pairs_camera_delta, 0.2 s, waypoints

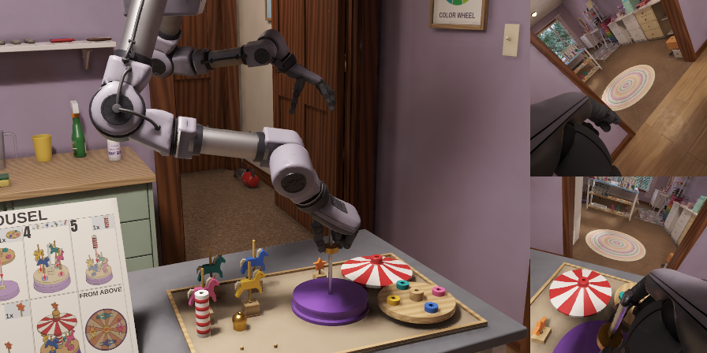R 135 138 1205, -6 82 57, 99 -3 16, 14, tips 14 25 124, 22 63 126, 5 45 63, -12 43 56, -28 40 51. L 137 -200 1776, 10 96 28, -99 11 -4, 96, tips 15 12 123, 26 -105 124, 5 -106 125, -16 -106 122, -40 -102 103. Base. Camera 612, -2 -96 -28

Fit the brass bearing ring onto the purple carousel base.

R: position x=+1 y=+38 z=+11 rotation rx=-0.2 ry=+0.1 rz=-0.1 grip=-14 thumb thumb_x=+2 thumb_y=+14 thumb_z=-3 index index_x=-1 index_y=-12 index_z=-4 ring ring_x=+0 ring_y=+0 ring_z=+0 little little_x=+0 little_y=-1 little_z=+1 | L: position x=+0 y=+0 z=+0 rotation rx=-0.1 ry=+0.0 rz=+0.0 | base forward=+0 left=+0 turn_left=+0.0
